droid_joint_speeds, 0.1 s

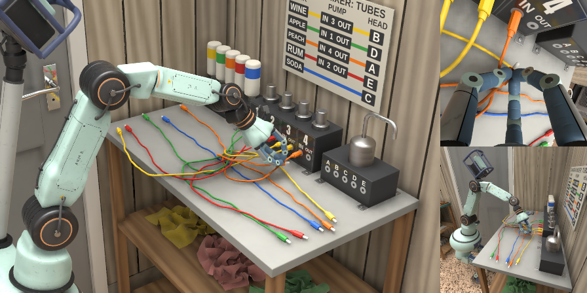R joints 7 8 91 -27 33 105, 628 -135 62, 54 -34 -77, -14 -94 31, 3, tips 0 -11 146, 5 3 144, -9 7 146. Torso joints 20. Base. Camera -453 -1343 975, 51 71 -48, 82 -58 1

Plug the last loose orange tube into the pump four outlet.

[0.13, -0.12, -0.06, 0.49, -0.07, -0.82, 0.95, 0.000, -0.040, 0.010, 0.050, 0.030, 0.010, -0.040, 0.030, 0.010, 0.000, 0.000, 0.000, 0.00]
